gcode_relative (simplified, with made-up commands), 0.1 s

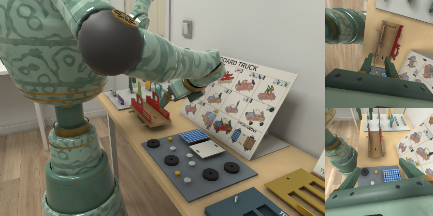R 347 -206 185, -4 76 -64, 95 22 21, 110. L 272 25 188, 0 0 -100, 99 15 0, 34. Base. Camera 79 -873 450, 28 88 -39, 95 -31 0

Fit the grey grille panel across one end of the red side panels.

T1 G91 G1 X-6.5 Y-3.8 Z-0.2 A0.5 B2.8 C-0.8 S110.0
